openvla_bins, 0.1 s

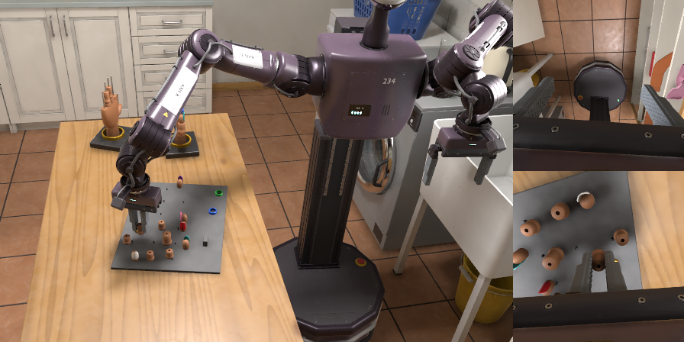R -298 141 1286, -5 80 59, -98 -15 11, 15. L 436 17 1113, -6 80 59, -99 1 -11, 110. Base. Camera 1829, 6 -81 -59

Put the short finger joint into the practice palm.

121 111 133 128 128 128 0 128 128 128 128 128 128 255 128 128 128
